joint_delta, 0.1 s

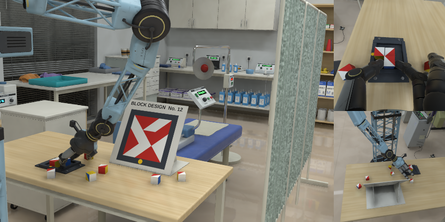R joints 63 93 32 107 16 12 -57, 529 -29 40, 22 70 -68, 96 -27 4, 26, tips 0 -26 176, 30 106 171, 0 24 178, -30 108 170. Torso joints 771. Camera -815 -766 559, 95 23 -20, 24 -97 3

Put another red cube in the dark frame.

R500502500498500500500485t500502499i500500500m500497500r500502499
